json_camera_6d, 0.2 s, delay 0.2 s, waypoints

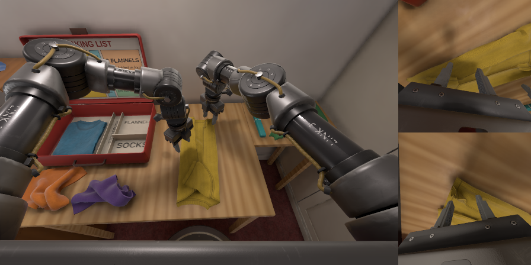R 51 -69 771, -5 62 79, 64 63 -45, 51. L -69 49 661, 5 62 79, 60 -65 47, 54. Base. Head 0 52. Camera 626, 0 -62 -79
{"right": {"position": [0.051, -0.069, 0.771], "rotation": [0.770, -0.480, 0.422, 0.637, 0.625, -0.451], "gripper": 0.051}, "left": {"position": [-0.069, 0.049, 0.661], "rotation": [-0.795, -0.450, 0.407, 0.605, -0.646, 0.465], "gripper": 0.054}, "base": [0.000, 0.000, 0.000], "head": [0.002, 0.906]}

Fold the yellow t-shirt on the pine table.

{"right": {"position": [0.058, -0.074, 0.777], "rotation": [0.918, -0.282, 0.278, 0.393, 0.733, -0.556], "gripper": 0.042}, "left": {"position": [-0.070, 0.000, 0.703], "rotation": [-0.903, -0.306, 0.301, 0.426, -0.727, 0.538], "gripper": 0.047}, "base": [0.001, 0.000, 0.000], "head": [0.002, 0.906]}
